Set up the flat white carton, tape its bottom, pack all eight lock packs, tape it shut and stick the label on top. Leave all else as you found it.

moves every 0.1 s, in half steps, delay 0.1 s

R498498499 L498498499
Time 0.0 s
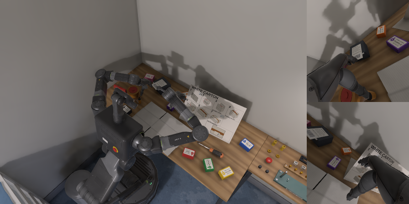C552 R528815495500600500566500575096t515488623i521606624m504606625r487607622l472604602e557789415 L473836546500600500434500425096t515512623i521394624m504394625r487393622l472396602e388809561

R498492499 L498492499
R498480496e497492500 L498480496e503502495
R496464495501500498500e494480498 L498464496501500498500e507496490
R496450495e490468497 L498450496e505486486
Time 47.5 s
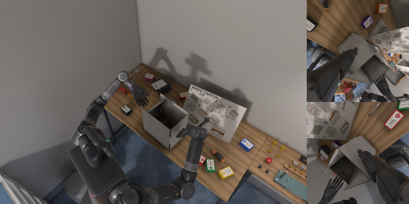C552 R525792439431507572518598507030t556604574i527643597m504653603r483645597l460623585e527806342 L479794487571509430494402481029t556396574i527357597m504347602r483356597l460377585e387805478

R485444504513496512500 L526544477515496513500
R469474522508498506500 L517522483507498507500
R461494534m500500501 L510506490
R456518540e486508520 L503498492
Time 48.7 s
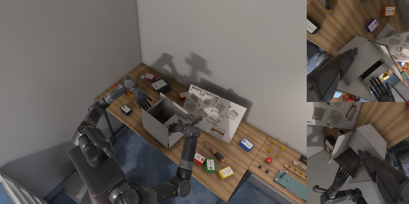C552 R513796450429494570508598517027t556604574i527643597m505649606r483644598l460623585e522811346 L485805482571525434506405470031t556396574i527355596m505345600r482355597l460377585e390807477

Rm497507492 Lr500501502
Lm500502502r500502503
Lm500503504r500501502
Rm497506493 Lm500504504r500501501
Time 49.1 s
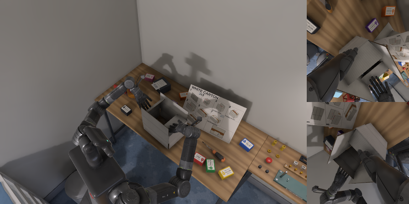C552 R513796450429493570508598517029t556604574i527643597m505651604r483645597l460623585e522811346 L485805482571525434506405470030t556396574i527356597m505346601r482355598l460377585e390807477

Rm498506493 Lr501502502
Lr501501501
Lr500499498
Rm499503496 Lm500502502r500498497
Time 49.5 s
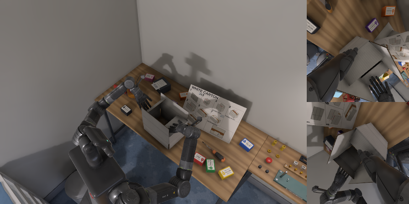C552 R513796450429493570508598517030t556604574i527643597m504653601r483645597l460623585e522811346 L485805482571525434506405471029t556396574i527356597m505348603r482358601l460377585e390807477

L501496498501502498500r500498497
Rm499503497 L497494515506508495500r500498496
Rm499504496 L496490534516518492500m499501502r500497496
Rm499503497 L507482549532534483500m499499499
Rm499504496 L523476553549550476500m500497497r500497496
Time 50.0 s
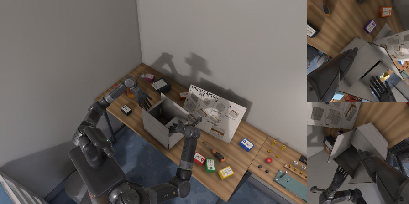C552 R513796450429493570508598517030t556604574i527643597m504653602r483645597l460623585e522811346 L485804485568526431501406466028t556396574i527356597m504350605r483358601l460377585e391805478

Rm499504495 L533472546562564465500
Rm499505494 L531472532566574459500
Rm499504494 L522476518567580455500
Rm500505494 L513480507567584452500
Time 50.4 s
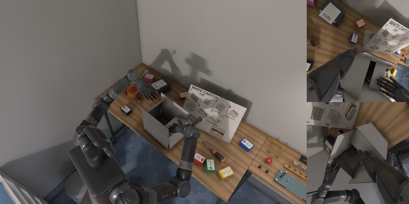C552 R513796450429493570507598517030t556604574i527643597m504654602r483645597l460623585e522811346 L489800495541544420458431441030t556396574i527356597m504347602r483358601l460377585e401798480

L507484497563586454500
Rm500503496 L503486490561590455500
Rm500503496 L506488482560592457500
L506490477561594460500
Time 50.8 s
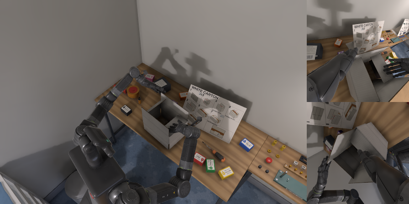C552 R513796450429493570507598517030t556604574i527643597m504654601r483645597l460623585e522811346 L490798495512568428412474460030t556396574i527356597m504347602r483358601l460377585e407796480

L513492472561594463500
L517494470562592465500
L523496467563590467500
Rm500503496 L528496468568590467500
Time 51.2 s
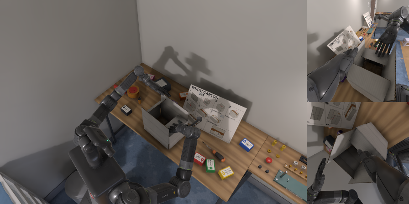C552 R513796450429493570507598517030t556604574i527643597m504654601r483645597l460623585e522811346 L492798491496591459401503516030t556396574i527356597m504347602r483358601l460377585e415792479

Rm500503497 L536496467570590467500
L540498467568584470500
L531498478544556480500
Rm500504495 L514498490520524490500
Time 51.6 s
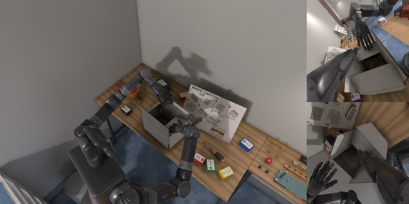C552 R513796450429493570507598517030t556604574i527643597m504654602r483645597l460623585e522811346 L499799487505600504427501568030t556396574i527356597m504347602r483358601l460377585e422789477

Rm499503496
Rm499504494
Rm499503495
hold
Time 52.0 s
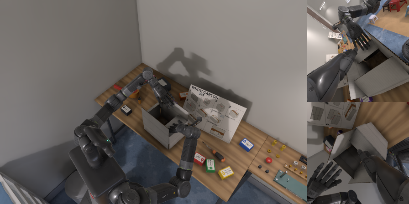C552 R513796450429493570507598517030t556604574i527643597m504654602r483645597l460623585e522811346 L500799487508599507431500572030t556396574i527356597m504347602r483358601l460377585e422789477

Lr499496495
Rm500502498 Lt510507504i499505505m500502502
Lt523532520i497516515m500510509r500502502l501501501
Lt514562538i495525521m500524517r503516513l503502504
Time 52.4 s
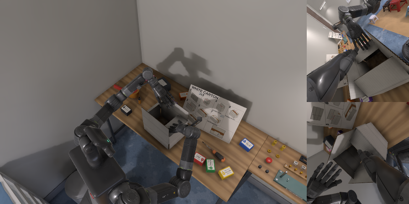C552 R513796450429493570507598517030t556604574i527643597m504653601r483645597l460623585e522811346 L500799487508599507431500572031t561400576i526360600m504348603r482356599l460378585e422789477

Rm500503497 Lt480585545i495531520m500533517r504524517l507509510
Lt446582531m500531512r504526514l510517515
Lt451555512i499513506m500522507l507512511
Rm499504495 Lt467528499m500512503r501508503
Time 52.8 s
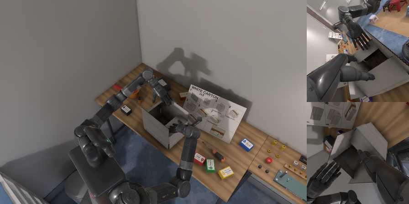C552 R513796450429493570507598517030t556604574i527643597m504653602r483645597l460623585e522811346 L500799487508599507431500572093t531500626i521396625m505388624r487388620l470392599e422789477

Rm499502496 Lt487512497r500506501l502504503
L502500494t492505498
Rm500503495 L514512483l501500500
Rm500503496 L527528473500502500500
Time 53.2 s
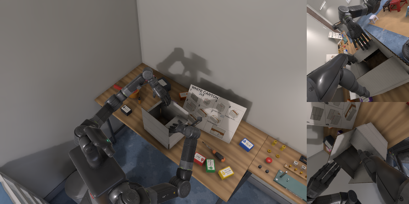C552 R513796450429493570508598517030t556604574i527643597m504653601r483645597l460623585e522811346 L501799486508599507430501572096t516512623i521395624m505394625r487394621l472396602e422789477

Rm500504495 L536540464t499501500
L537542462502502501500
L535544461502502501500
Rm499505495 L533546464
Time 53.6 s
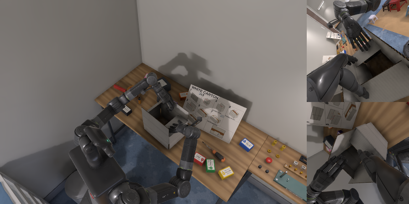C552 R513796450429493570507598517030t556604574i527643597m504653601r483645597l460623585e522811346 L508808480507599507432500573096t515513623i521395624m505394625r487394621l472397603e426794474

L527552470
Rm499504496 L521556474
Rm499502497 L514560480t500498501
Rm499503497 L509558487
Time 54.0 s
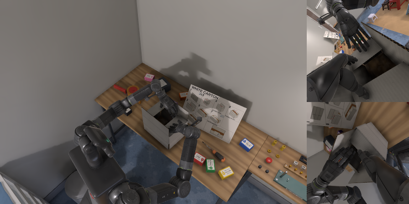C552 R513796450429493570507598517030t556604574i527643597m504654602r483645597l460623585e521811346 L512818475507599508432499573096t515515622i521395624m505394625r487394621l472397603e428799471

L505540493
Rm499503497 Lt501495502
Rm499503496 L500504497t501494502
Rm499504495 Lt501493503m499500500
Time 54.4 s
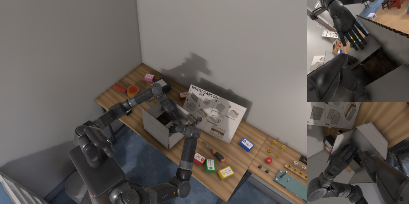C552 R513797450429493570507598517030t556604574i527643597m504654602r483645597l460623585e521812346 L513823474507599508432499573096t515515622i521395624m505393625r487394621l472397603e427801470

Rm499503496 Lt501493502
Rm499502497 Lt501493502
R515484486m500503496 Lt501493502
R540456467500502500500 Lt501493502
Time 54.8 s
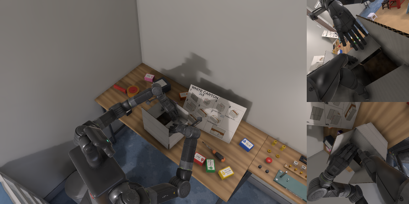C552 R514796449429493570507598517030t556604574i527643597m504655601r483645597l460623585e522811345 L513823474507599508432499573096t515513622i521395624m504393625r487394621l472397603e427801470

R558432453501502496500m500503496 L500500497498500499500
R556430449500500486500m500497503
R534442456499496470500
R508460469501492451500m500497503
